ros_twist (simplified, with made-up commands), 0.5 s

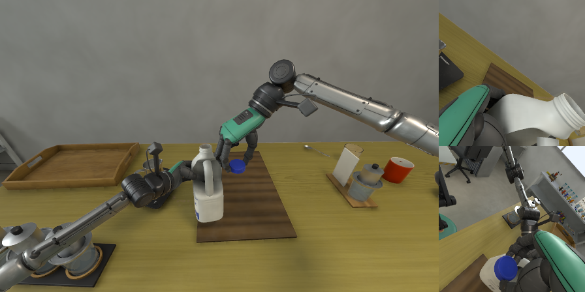R 499 -42 438, 3 0 -100, -34 94 -1, 32, tips 15 22 124, 24 71 126, 6 67 125, -10 43 56, -22 42 51. L 590 42 334, 25 -92 -29, -92 -32 24, 61, tips 6 -6 123, 21 -80 126, 3 -83 126, -12 -87 122, -27 -89 108. Base. Head 0 24. Camera 158 0 703, 85 0 -53, 0 -100 0

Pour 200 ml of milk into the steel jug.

right_twist: {linear: {x: 0.000, y: 0.000, z: 0.000}, angular: {x: 0.00, y: 0.00, z: 0.00}}
right_gripper: {position: 0.017}
right_thumb: {thumb_x: 0.000, thumb_y: 0.000, thumb_z: 0.000}
right_index: {index_x: 0.000, index_y: 0.000, index_z: 0.000}
right_middle: {middle_x: 0.000, middle_y: 0.000, middle_z: 0.000}
right_ring: {ring_x: 0.000, ring_y: 0.000, ring_z: 0.000}
right_little: {little_x: 0.000, little_y: 0.000, little_z: 0.000}
left_twist: {linear: {x: 0.001, y: -0.058, z: 0.006}, angular: {x: 0.04, y: -0.16, z: 0.01}}
left_gripper: {position: 0.046}
left_thumb: {thumb_x: 0.000, thumb_y: 0.000, thumb_z: 0.000}
left_index: {index_x: 0.000, index_y: 0.000, index_z: 0.000}
left_middle: {middle_x: 0.000, middle_y: 0.000, middle_z: 0.000}
left_ring: {ring_x: 0.000, ring_y: 0.000, ring_z: 0.000}
left_little: {little_x: 0.001, little_y: -0.003, little_z: 0.000}
cmd_vel: {linear: {x: 0.000, y: 0.000}, angular: {z: 0.000}}
head: {pan: 0.00, tilt: 0.00}
